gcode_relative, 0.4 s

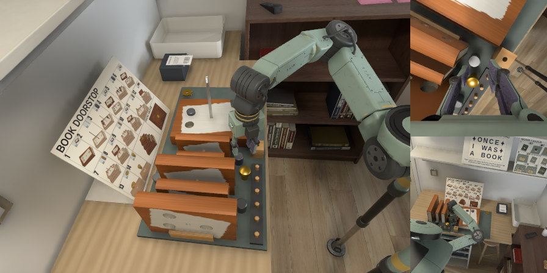R 598 80 954, 5 0 -100, -68 -74 -3, 41. Base. Camera 424 522 1570, 37 -53 -76, -88 -47 -10

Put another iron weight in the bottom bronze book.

G91 G1 X12.3 Y2.0 Z-10.7 A-0.2 B1.9 C6.4 S40.6
